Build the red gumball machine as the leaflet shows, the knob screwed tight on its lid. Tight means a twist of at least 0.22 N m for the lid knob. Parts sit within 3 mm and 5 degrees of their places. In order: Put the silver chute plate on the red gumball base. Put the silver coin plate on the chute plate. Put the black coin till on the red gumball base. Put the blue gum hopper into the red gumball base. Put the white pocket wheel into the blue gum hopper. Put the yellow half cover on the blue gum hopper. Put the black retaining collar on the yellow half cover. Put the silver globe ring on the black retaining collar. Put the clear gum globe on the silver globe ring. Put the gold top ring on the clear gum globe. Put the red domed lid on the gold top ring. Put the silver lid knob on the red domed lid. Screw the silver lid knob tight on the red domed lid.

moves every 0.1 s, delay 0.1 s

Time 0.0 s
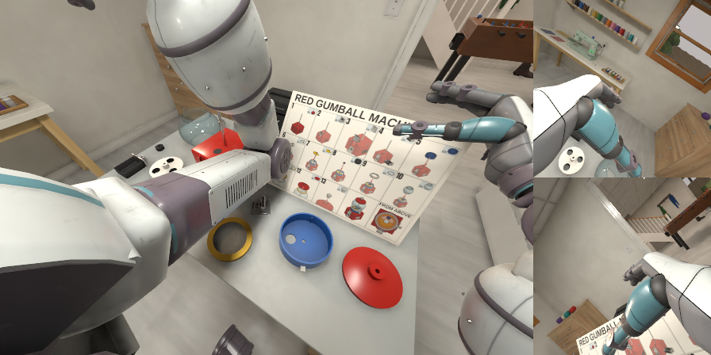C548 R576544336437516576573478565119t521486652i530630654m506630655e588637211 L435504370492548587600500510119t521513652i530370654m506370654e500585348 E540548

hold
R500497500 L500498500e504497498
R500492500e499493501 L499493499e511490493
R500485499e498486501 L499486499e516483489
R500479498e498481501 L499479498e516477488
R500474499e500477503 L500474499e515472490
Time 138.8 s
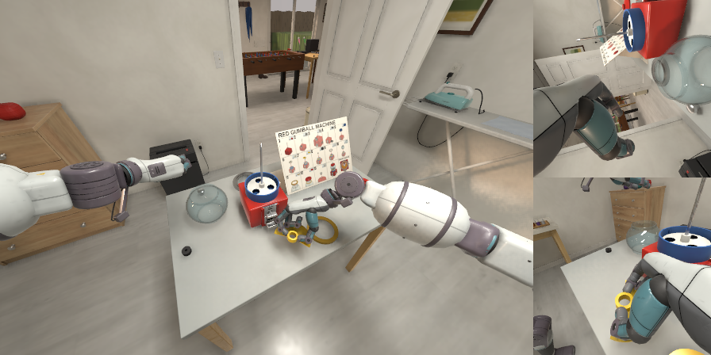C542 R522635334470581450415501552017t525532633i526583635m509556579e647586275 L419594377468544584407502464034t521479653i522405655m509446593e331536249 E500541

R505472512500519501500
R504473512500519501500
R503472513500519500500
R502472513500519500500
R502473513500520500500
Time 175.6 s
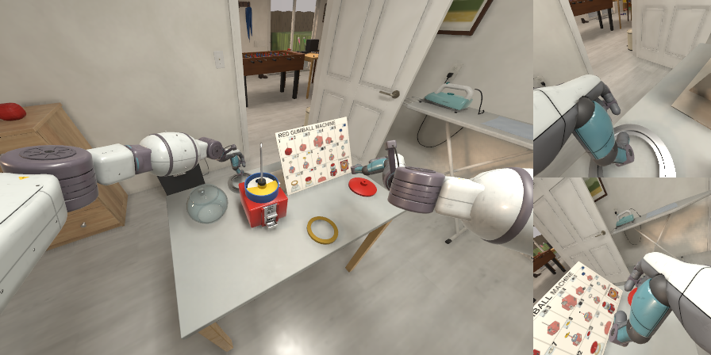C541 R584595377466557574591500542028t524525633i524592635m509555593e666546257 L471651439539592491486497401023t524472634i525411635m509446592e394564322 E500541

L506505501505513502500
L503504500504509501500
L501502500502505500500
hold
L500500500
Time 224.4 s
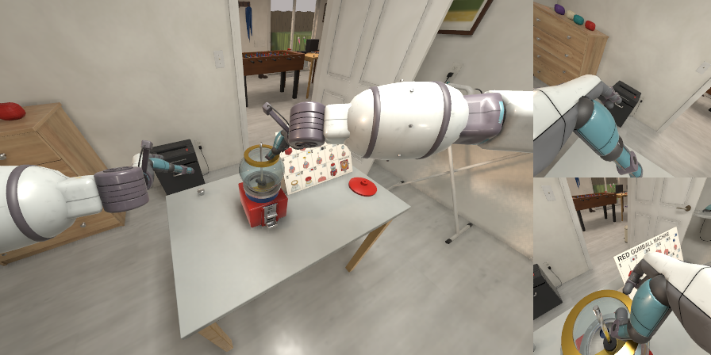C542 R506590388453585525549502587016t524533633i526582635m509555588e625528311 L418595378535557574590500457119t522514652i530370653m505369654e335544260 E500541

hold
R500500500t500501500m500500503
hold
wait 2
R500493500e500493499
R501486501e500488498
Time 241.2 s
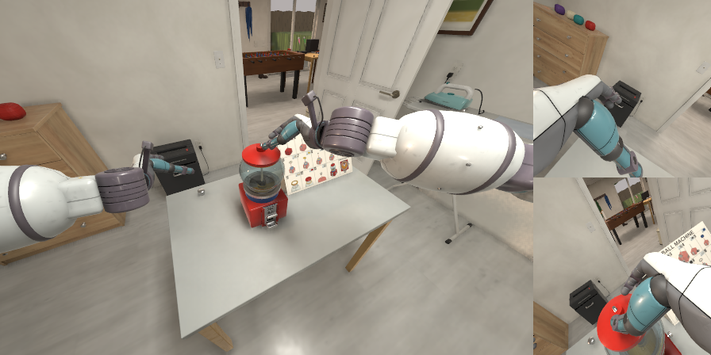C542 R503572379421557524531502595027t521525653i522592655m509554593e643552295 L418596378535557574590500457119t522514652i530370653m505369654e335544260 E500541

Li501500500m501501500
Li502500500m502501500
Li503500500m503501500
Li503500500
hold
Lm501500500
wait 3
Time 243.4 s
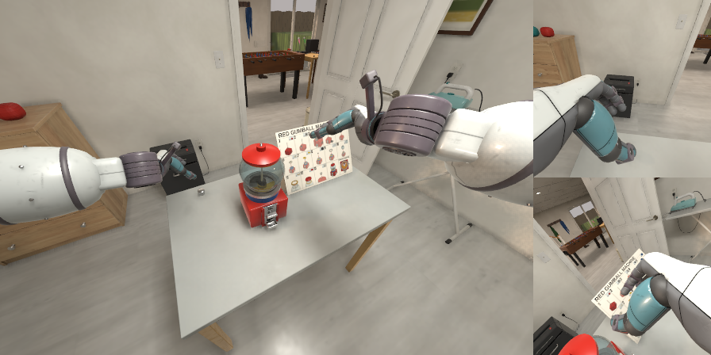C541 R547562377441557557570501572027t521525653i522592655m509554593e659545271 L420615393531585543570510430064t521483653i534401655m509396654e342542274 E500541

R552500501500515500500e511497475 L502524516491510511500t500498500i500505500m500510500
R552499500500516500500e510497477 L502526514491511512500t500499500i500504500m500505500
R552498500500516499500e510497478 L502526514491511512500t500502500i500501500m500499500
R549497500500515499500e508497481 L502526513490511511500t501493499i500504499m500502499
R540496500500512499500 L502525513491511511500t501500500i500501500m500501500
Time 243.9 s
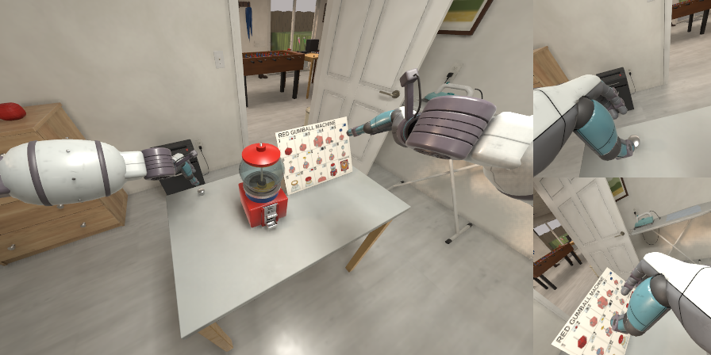C541 R576561378459557571587501550027t521525653i522592655m509554593e665543258 L421629400518596522552509415054t521479653i534406654m509404654e349540287 E500541

R529496499500509499500 L502527512491510511500t500498500m500501500e519497525
R515498499500505500500 L503527510491510511500t500490499i500506500m500505500e521496525
R505500500500502500500 L502526508491510510500t499500500i500500501m500501500e520498523
L502521505493508508500t500496500i500502500m500502500
L501516502495505506500t500505501i500497500m500499501
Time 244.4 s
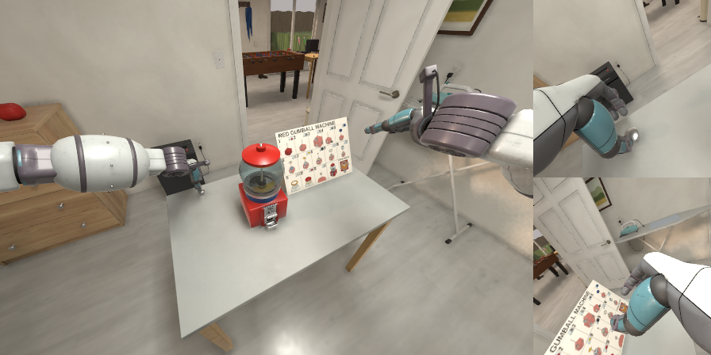C542 R584560378465558574591500542027t521525653i522592655m509554593e666543255 L421644404502600504534503406045t521474653i534409655m509408654e359539299 E500541

L500506501498503503500
L500502500i500498500m500499500
Lt500502500
hold
hold
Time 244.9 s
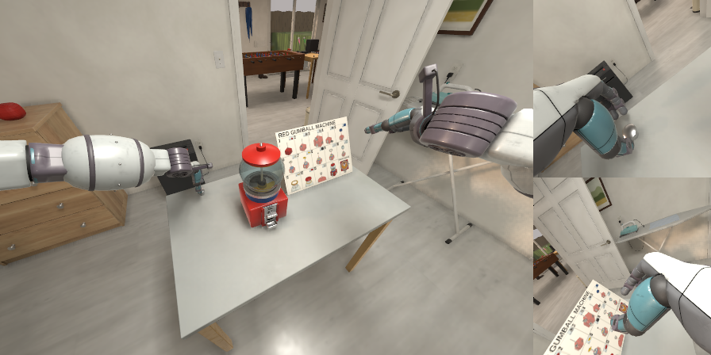C542 R584560378465558574591500542027t521525653i522592655m509554593e666542255 L421645404499600502532502405050t521477653i534407655m509407654e360540300 E500541

hold
L500509499
L501517499
L501519499
L500514500
L499508500
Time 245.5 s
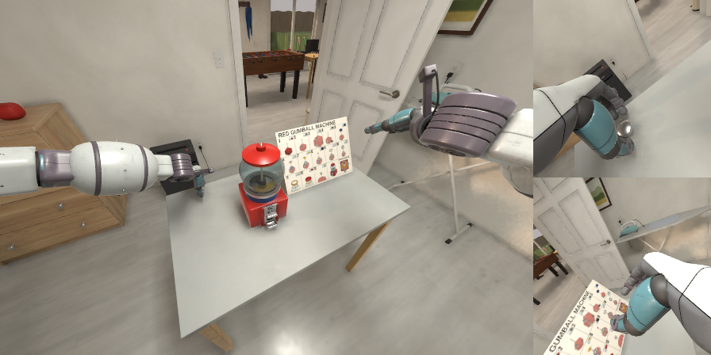C542 R584560378466558574591500542027t521525653i522592655m509554593e666542255 L421652404499600502532502405050t521477653i534407655m509407654e361544301 E500541

L500502500e502498502
hold
Lt500498500i500502500m500501500
Lt500494500i500505500m500505500
Lt500491500i500509500m500508500
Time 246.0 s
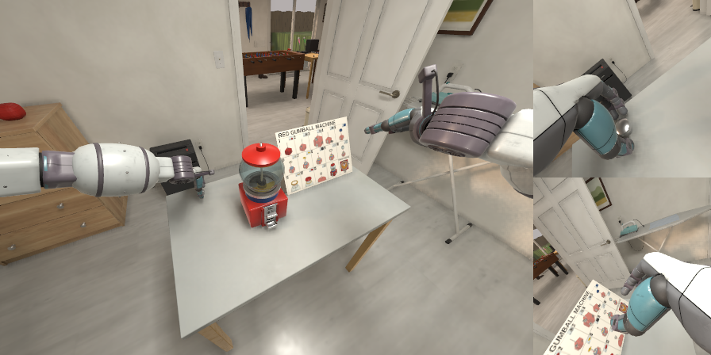C542 R584560378465558574591500542027t521525653i522592655m509554593e666543255 L421653404499600502532502405047t521475653i534409655m509408654e362543301 E500541

Lt500489500i500511500m500511500
Lt500490500i500505500m500511500
Lt500497500i500505500m500505500
Lt500501500i500501500m500499500
Lt501490497i499507498m500504498
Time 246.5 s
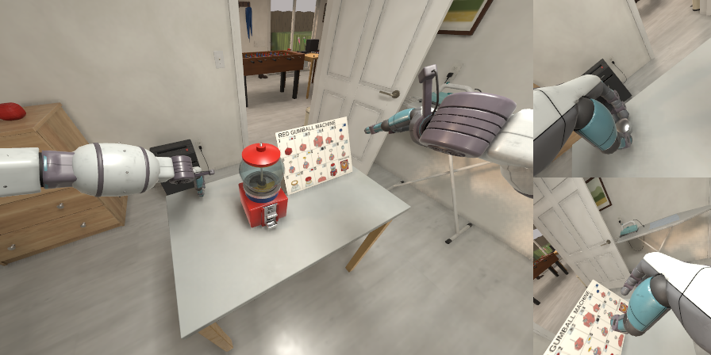C541 R584560378465558574591500542027t521525653i522592655m509554593e666543255 L421653404499600502532502405029t521467654i534418655m509418655e362543301 E500541

Lt502477493i498511497m499510496
Lt502476493i498512497m499511496
Lt502479494
hold
hold
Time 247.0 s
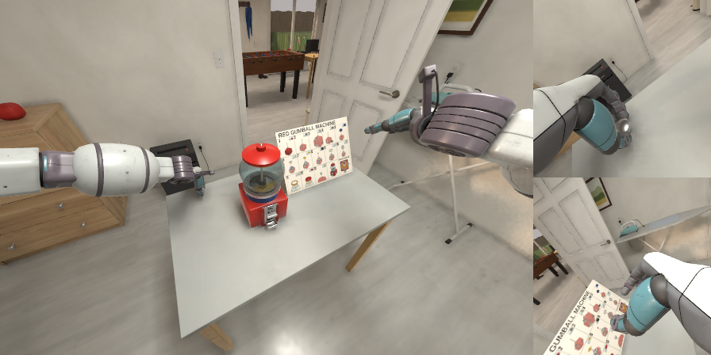C542 R584560378465558574591500542027t521525653i522592655m509554593e666543255 L421653404499600502532502405025t521465653i533419655m508419654e362543301 E500541

L500487500
L502474500500501500500
L508461498500505500500e493481493
L515455494500508500500e494476493
L521452493500509500500t502478493i499513496m500510496e495474493
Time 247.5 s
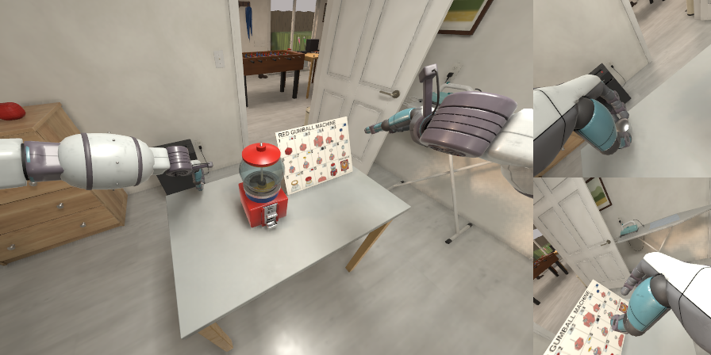C542 R584560378465558574591500542027t521525653i522592655m509554593e666542255 L425638403500600502525502403025t521465653i533419655m508420654e359536298 E500541

L527452492500509500500t502475492i499514496m500511496e498478496
L529456491499509500500t503472491i498515495m500513495e500480498
L531456491499509500500e502479499
L532455491500509500500t503473491e504478500
L532456489500510500500m499512495e505479501
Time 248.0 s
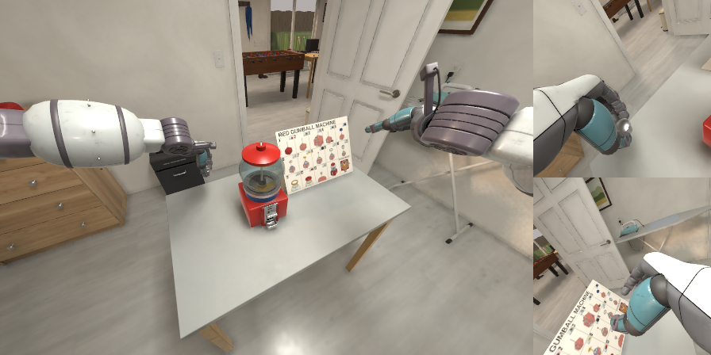C542 R584560378465557574591500542027t521525653i522592655m509554593e666542255 L440613398500600503509503400024t521465653i534420655m509420654e359524297 E500541

Re500501501 L533459489499510500500e505480502
L534458490499509500500t503474492i498514496m500511496e508478503
L534460489499509500500e508481503
L534455491500509499500e508479502
L534459489499509500500t502475492e511478504
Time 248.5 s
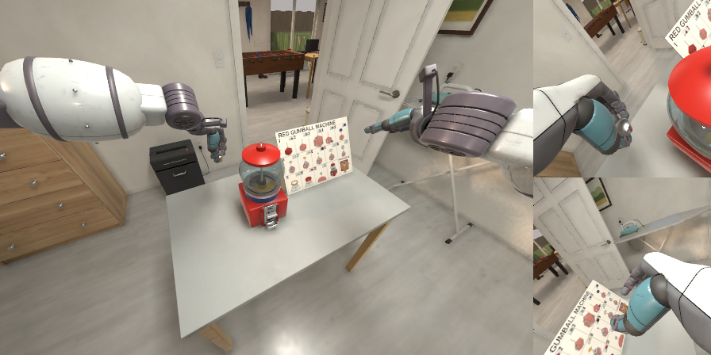C542 R584560378465558574591500542027t521525653i522592655m509554593e666542255 L458591393500600502491502400025t521464653i534420655m509420654e363513298 E500541

L535458489500509500500t502476493i498513496m499511496e512477504
L535459489500507500500t502477493m499510496e513479505
L535460490500505500500e516480507
L536460490t502478493e519478508
L537461489e522475508
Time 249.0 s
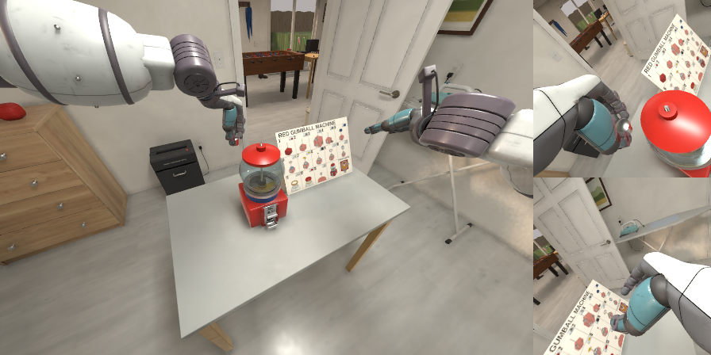C542 R584560378466558574591500542027t521525653i522592655m509554593e666542255 L477569387500600503480503402025t521465653i533420655m509420654e372502302 E500541

L538463488e525476509
L538468488e526479510
L532489490t502476493e521488510
L523511493e515498510
L511524497e507508509
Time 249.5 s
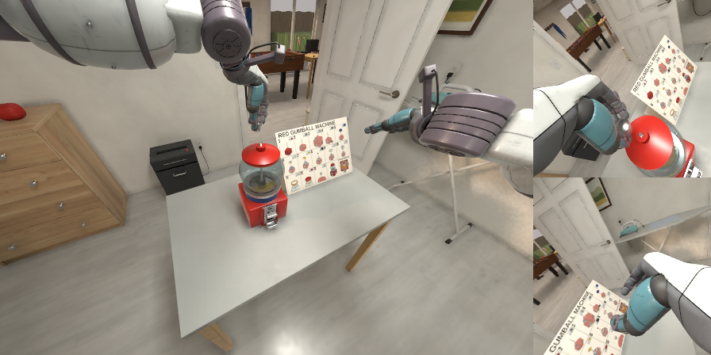C541 R584560378465558574591500542027t521525653i522592655m509554593e666542255 L495559381500600502480502402025t521464653i533420655m509420654e383493307 E500541

L503522500e501510506
L499513500t502483495i499510497m500508497e498506502
L499504500t502484496m500507498e499501500
Li499509497
hold
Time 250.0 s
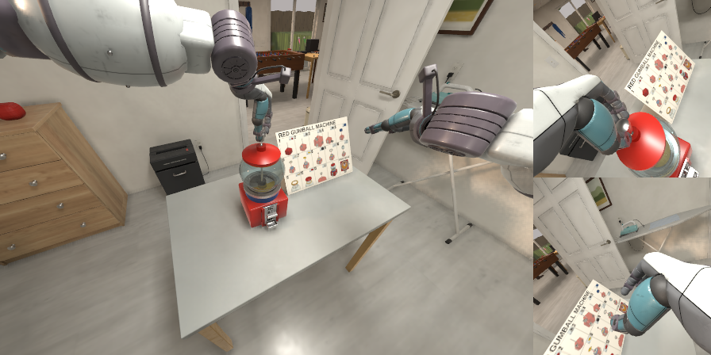C541 R584560378465558574591500542027t521525653i522592655m509554593e666542255 L496565381500600502480502402025t521465653i534420655m509420654e384496309 E500541

hold
hold
L499504500498500500500
L499507500
L500507501498500500500
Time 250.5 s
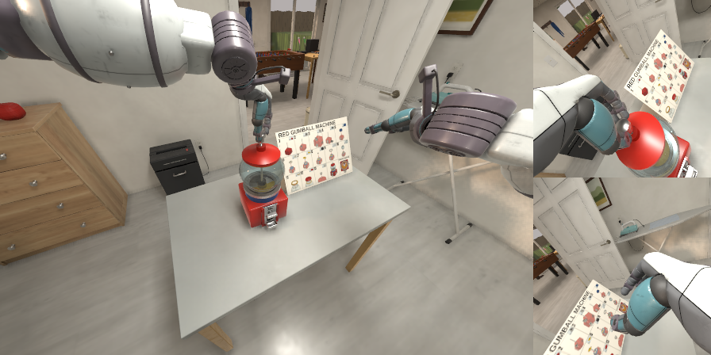C541 R584560378465558574591500542027t521525653i522592655m509554593e666542255 L495567381500600500480500402025t521465653i534420654m509420654e384497309 E500541

L500506501
L500506500
L500506500
hold
Lt502479494i498510497m500508497
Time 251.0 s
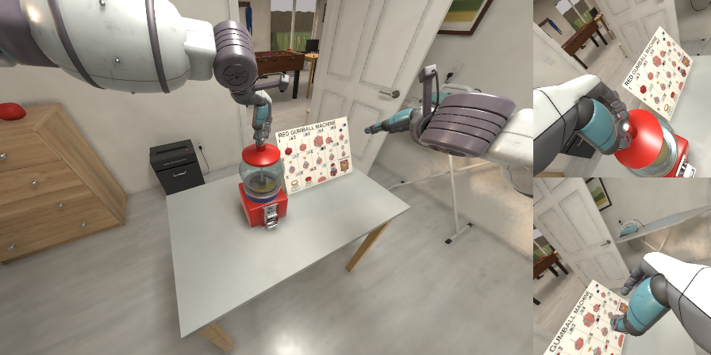C541 R584560378465558574591500542027t521525653i522592655m509554593e666542255 L496569381500600500480500402025t521465653i534420654m509420654e384498310 E500541

Lt502476493i498512497m500509497
Lt503474492i498513497m500510496
Li498513496
hold
L500503500500502500500t503476492i498512496e499497498
L500502500500515500500e492499494
L500501500500529500500e484507492
L500501501500536500500t503474492
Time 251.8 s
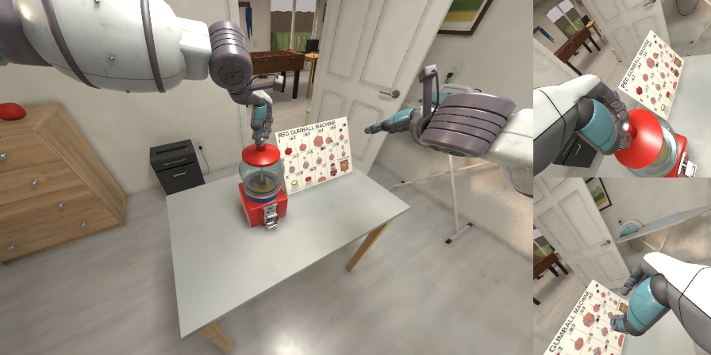C541 R584560378465557574591500542027t521525653i522592655m509554593e666542255 L495569381499600500460500408025t521465653i534420654m509420654e381498308 E500541

L499501501500536499500
L500501501500535499500t503473491i498514496m499511496
L501501501500534500500e493535507
L501501501499535500500e497546512
L500501501499537500500
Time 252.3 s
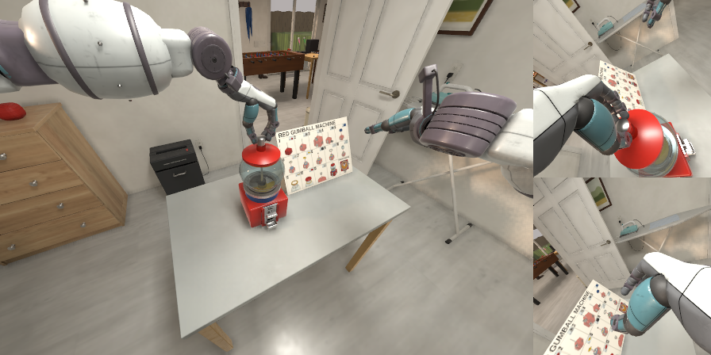C541 R584560378466557574591500542027t521525653i522592655m509554593e666543255 L495570381499600500409500458024t522465653i534420654m509421654e376516310 E500541

L500501501499538500500t502474492i498513496m500510496
L501501501499540500500
L501501501499544500500e529520522
L501501501500547500500t501476492m500509496
L501501501500551501500e545512526
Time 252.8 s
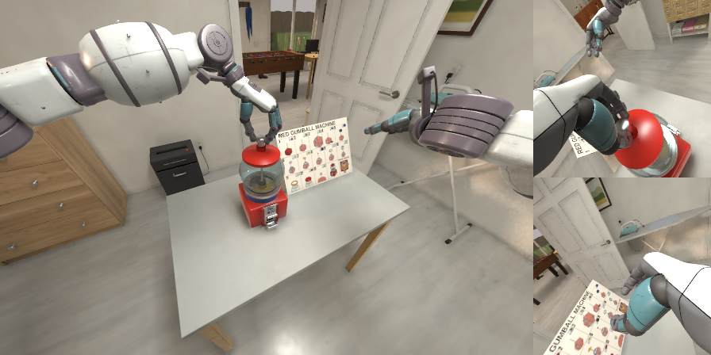C541 R584561378466558574591500542027t521525653i522592655m509554593e666543255 L495570381500600501404500527024t522465653i534420654m509421654e387530320 E500541

L501501501500555501500e556507529
L501501501499557501500e559495525
L501501500500553502500t501474492
L502501500500545502500e546493514
L501501500500539502500e540490511
